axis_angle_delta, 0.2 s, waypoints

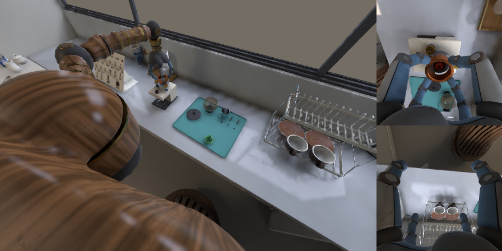R 365 -468 1303, 0 0 -100, 61 79 0, 195, tips 0 -110 179, 109 0 179, 0 109 179, -109 0 179. L 650 667 1104, 0 0 -100, 63 77 0, 69, tips 0 44 178, 43 0 178, 0 -45 178, -45 0 178. Base. Camera 94 42 1649, 47 33 -82, 57 -82 0

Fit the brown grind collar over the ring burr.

right position: 0.0 0.0 0.1; rotation: 0.34 0.12 0.93 0.5; middle: 0.0 0.0 0.0; ring: 0.0 0.0 0.0
left position: 0.0 0.0 -0.2; rotation: -0.18 -0.96 0.23 0.3; gripper: 5.4; thumb: 0.0 -1.3 -0.5; index: -2.3 -0.2 -0.9; middle: 0.0 2.3 -0.9; ring: 2.3 -0.1 -0.9
base: 0.0 0.0 0.0
